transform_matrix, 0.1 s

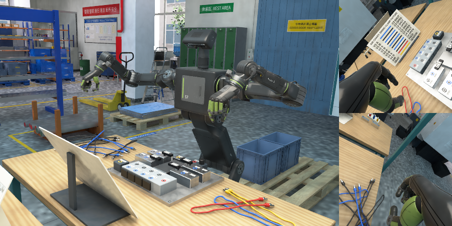R 435 -484 309, 0 0 -100, 94 -33 0, 11, tips 17 28 106, 17 65 108, 6 43 75, -10 40 66, -22 39 60. L 402 394 321, 1 0 -100, -91 42 -1, 14, tips 15 -26 124, 15 -67 125, 6 -44 74, -10 -40 66, -21 -39 59. Base. Camera 1386 1081 612, -70 -68 -23, -70 71 3
right matrix: 0.332 0.943 0.001 0.435 0.943 -0.332 -0.001 -0.484 -0.001 0.001 -1.000 0.309; gripper: 0.011; thumb: 0.017 0.028 0.106; index: 0.017 0.065 0.108; middle: 0.006 0.043 0.075; ring: -0.010 0.040 0.066; little: -0.022 0.039 0.060
left matrix: -0.416 -0.909 0.011 0.402 -0.909 0.416 0.000 0.394 -0.005 -0.010 -1.000 0.321; gripper: 0.014; thumb: 0.015 -0.026 0.124; index: 0.015 -0.067 0.125; middle: 0.006 -0.044 0.074; ring: -0.010 -0.040 0.066; little: -0.021 -0.039 0.059
base: 0.000 0.000 0.000

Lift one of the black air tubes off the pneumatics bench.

right matrix: 0.332 0.943 -0.006 0.442 0.943 -0.332 0.005 -0.491 0.003 -0.007 -1.000 0.304; gripper: 0.012; ring: -0.010 0.041 0.066; little: -0.021 0.039 0.060
left matrix: -0.423 -0.906 0.001 0.409 -0.906 0.423 0.006 0.386 -0.006 0.002 -1.000 0.320; index: 0.015 -0.067 0.126; middle: 0.006 -0.043 0.074
base: 0.011 -0.010 -0.018
